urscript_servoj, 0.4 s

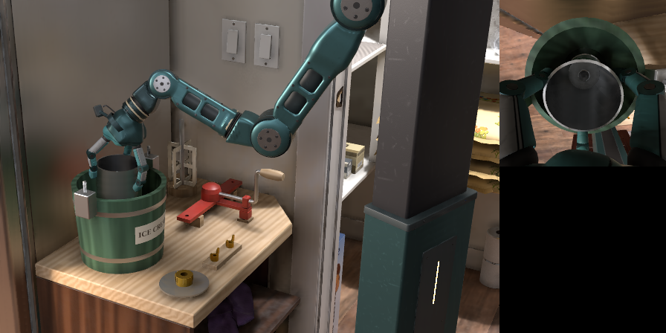R joints -34 23 94 21 -72 142, 495 318 213, 22 8 -97, -32 -94 -14, 100, tips 0 -57 152, 50 29 153, -53 30 153. Torso joints 785. Base. Camera -929 1229 941, 67 -63 -39, -67 -74 2
servoj([-0.6004, 0.4017, 1.6437, 0.3605, -1.2597, 2.4737])
rq_move(83)
set_thumb([0.000, -0.057, 0.152])
set_index([0.050, 0.029, 0.153])
set_middle([-0.053, 0.030, 0.153])
set_torso([0.785])
set_base([0.000, 0.000, 0.0000])

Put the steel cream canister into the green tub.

servoj([-0.5996, 0.3806, 1.5430, 0.3734, -1.1579, 2.4295])
rq_move(108)
set_thumb([0.000, -0.041, 0.151])
set_index([0.024, 0.018, 0.149])
set_middle([-0.028, 0.017, 0.150])
set_base([0.000, 0.000, 0.0001])
